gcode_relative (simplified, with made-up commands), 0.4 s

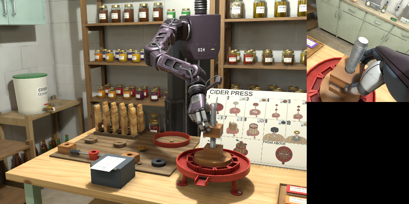R 678 -260 198, 22 28 -93, 77 -64 -1, 50, tips 13 9 105, 20 71 105, 5 71 105, -8 34 48, -18 34 43. Base. Camera 1653 -746 526, -94 28 -22, 29 96 -2

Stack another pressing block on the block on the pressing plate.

G91 G1 X-0.3 Y-0.3 Z-32.4 A0.0 B0.0 C0.0 S35.0
